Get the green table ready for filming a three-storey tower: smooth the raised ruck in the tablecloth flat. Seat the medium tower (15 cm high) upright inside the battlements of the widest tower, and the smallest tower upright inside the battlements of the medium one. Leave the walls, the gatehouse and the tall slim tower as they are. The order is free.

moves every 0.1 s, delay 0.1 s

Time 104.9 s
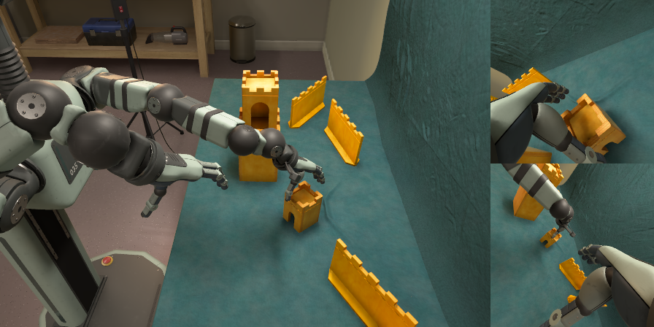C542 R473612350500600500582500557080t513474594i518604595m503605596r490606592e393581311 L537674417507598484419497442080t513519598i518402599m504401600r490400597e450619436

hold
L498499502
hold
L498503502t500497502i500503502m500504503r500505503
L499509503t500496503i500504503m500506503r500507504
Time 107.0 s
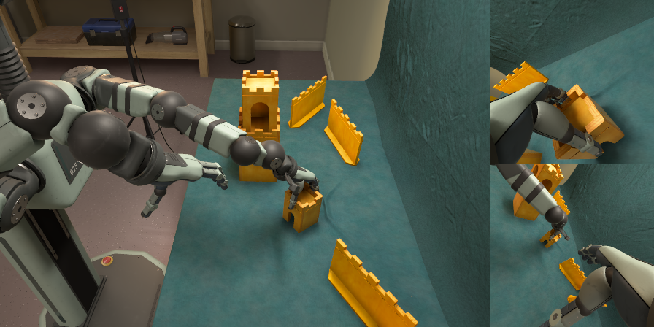C542 R473612350500600500582500557080t513474594i518604595m503605596r490606592e393581311 L538684417507598484419497442078t513506605i518413605m504418605r489417602e450624436

Lt500496501i500502501m500501500
Lt500482503i500509502m500504500
Lt501470503i500516504m500507500
Lt501467501i500516503m500510500r500505500
hold
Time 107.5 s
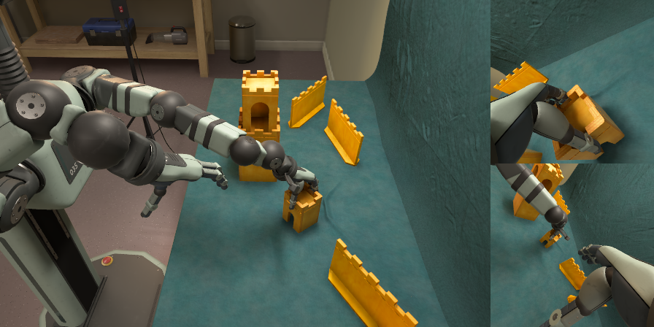C542 R472612350500600500582500557080t513474594i518604595m503605596r490606592e393581311 L538684417507598484419497442073t513504605i518417606m504420605r489419602e450624436

Lm500510499r500506500
Lt500470500r501506500
Lm500510499
L498497502
L498492502
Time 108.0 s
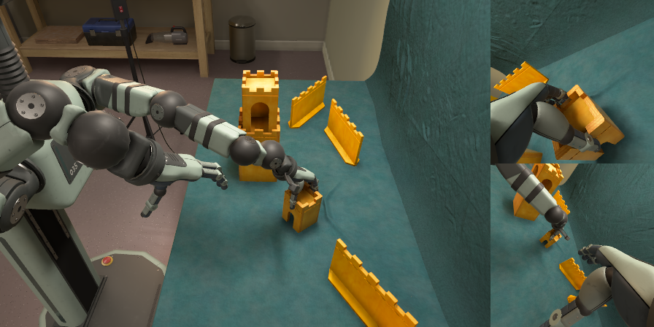C542 R472612350500600500582500557080t513474594i518604595m503605596r490606592e393581311 L538684417508598484419497442071t513503605i518417606m503421605r490420602e450624436

L498483502r500507501
L498474502
L497469503
L497469503
L497474502t499471500r501505500
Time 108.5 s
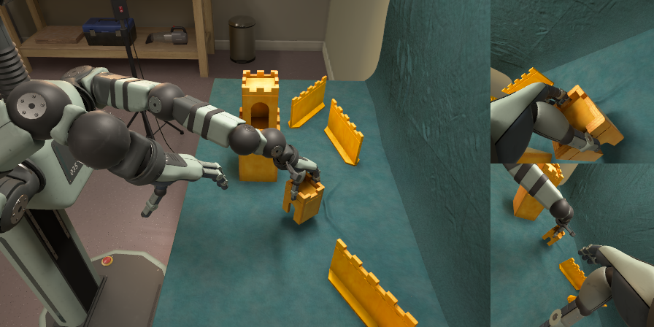C542 R472612350500600500582500557080t513474594i518604595m503605596r490606592e393581311 L538673417507598484419497442071t514502605i518418606m503420605r489420602e450619436

L498481502
L498488502
hold
hold
hold
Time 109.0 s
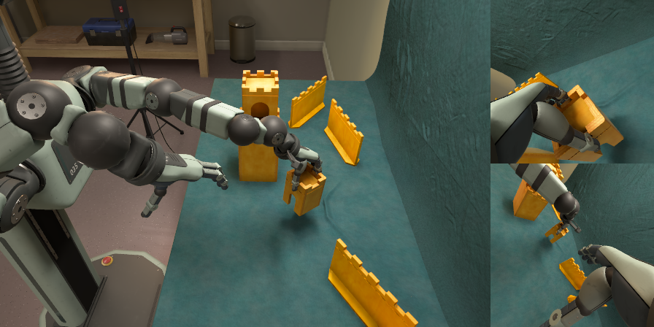C542 R473612350500600500582500557080t513474594i518604595m503605596r490606592e393581311 L538666417507598484419496442071t513502605i518418606m503420605r490420602e449615436

hold
hold
L497499501
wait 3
L497491504
L496481506e499487503
L495468509t498471500i499513502m501510500r500506500e497477505
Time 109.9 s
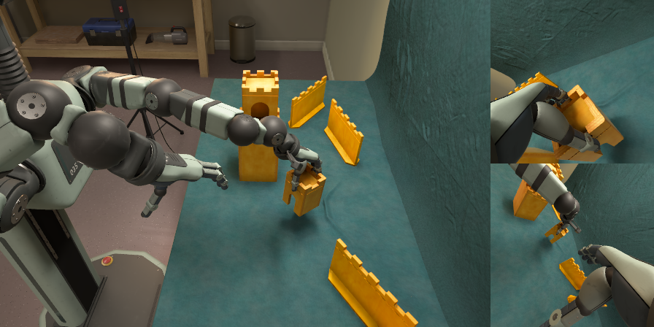C542 R473612350500600500582500557080t513474594i518604595m503605596r490606592e393581311 L538665417507598484419496442071t513502605i518418606m503420605r490420602e449615436

L493458511501501500500
L492450513500503500500
L491446514500506500500
L491445516500509500500
L491446518499511500500
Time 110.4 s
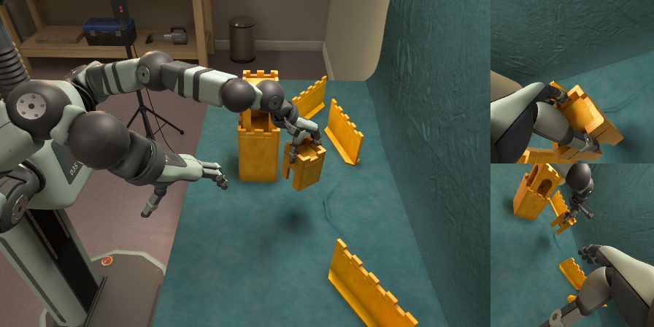C542 R473612350500600500582500557080t513474594i518604595m503605596r490606592e393581311 L535643422507598484416497446070t512502605i517418606m504420606r489420602e446598441

L490447520499512499500t500472501i499512502r501508501
L489447521499514499500
L487448522499515499500
L486449525499514500500r500506500
L485452528499514500500
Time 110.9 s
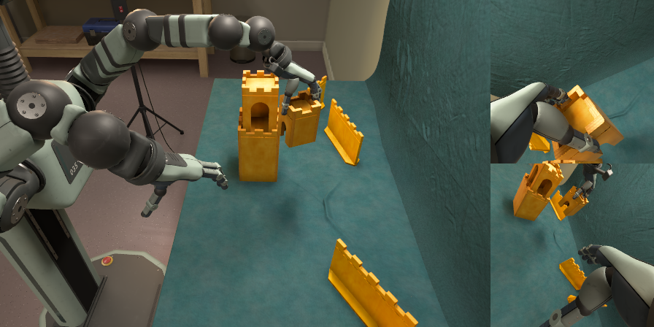C542 R473612351500600500582500557080t513474594i518604595m503605596r490606592e393581311 L530616431504598481406497467071t512503605i517418606m504420606r489420603e439580455

L484455531499515499500
L481460537499514499500
L478466542499513500500
L475477546499511500500e484487541
L474489547499510499500e482490546
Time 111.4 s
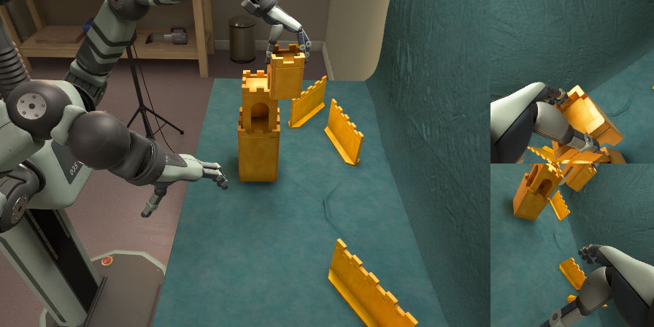C542 R473612350500600500582500557080t513474594i518604595m503605596r490606592e393581311 L521594448500598479400498492071t512503605i517418606m504420606r489420602e430569470

L476501545500507500500
L479510540500503500500
L484512528
L489509517
L495504508
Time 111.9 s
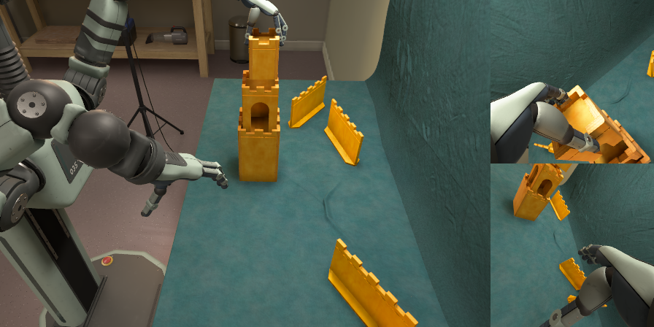C542 R472611351500600500582500557080t513474594i518604595m503605596r490606592e393581311 L509595469499598478400499503071t512503605i517418606m503420606r489420602e419566493

L498501502
hold
Lt501471501i500511502r501507501
hold
hold
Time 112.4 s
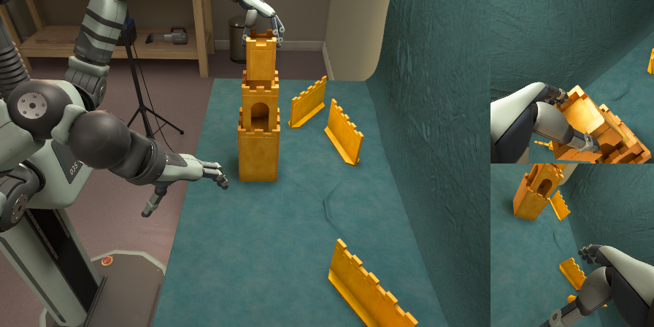C542 R473612351500600500582500557080t513474594i518604595m503605596r490606592e393581311 L508596470498598478400499503071t512503605i517418606m504420606r489420602e418566495

hold
L499498500
hold
L499499500
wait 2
L499504500
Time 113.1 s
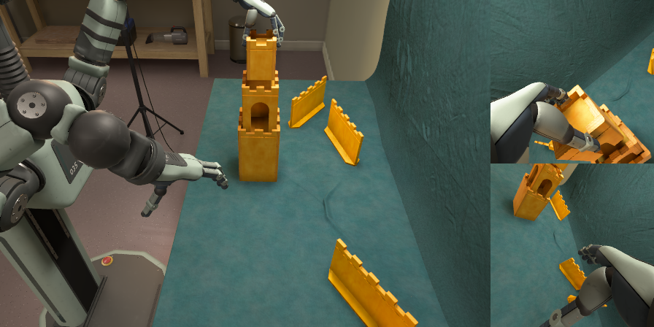C542 R473612351500600500582500557080t513474594i518604595m503605596r490606592e393581311 L508596470498598478400499503071t513503605i517418606m504420606r489420603e418566495

L499508500
L498510501
L498509501
L498509500
L499510500
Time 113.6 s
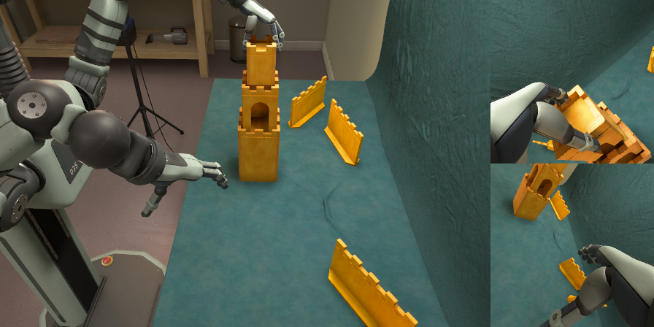C542 R473612351500600500582500557080t513474594i518604595m503605596r490606592e393581311 L508600470498598478400499503071t513503605i517418606m504420606r489420603e418567498

L499510500
L499508501
L498505501
hold
hold
